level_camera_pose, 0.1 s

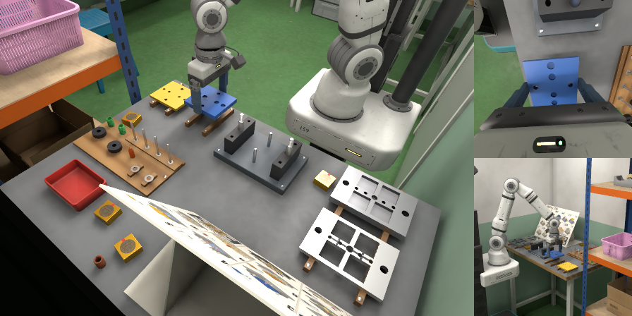R -44 473 640, 0 100 1, -58 1 -82, 96. Camera 545, 4 74 67, 100 -6 0
R489618410500600501442501418096

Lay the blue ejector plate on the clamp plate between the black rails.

R492606406500600500442500418086
